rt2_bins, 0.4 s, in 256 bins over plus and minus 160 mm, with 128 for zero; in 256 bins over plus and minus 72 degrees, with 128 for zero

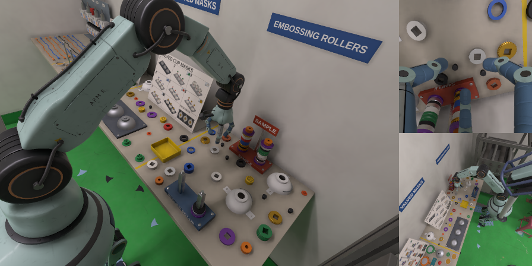R 556 -26 136, 0 -1 -100, 75 66 0, 56, tips 0 -36 147, 31 18 146, -31 18 147. Base. Camera 24 -400 678, 57 51 -65, 73 -67 11

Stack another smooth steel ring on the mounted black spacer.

0 148 141 67 128 128 122 154 128 128 128 128 128 128 128 128 128 128 128 128
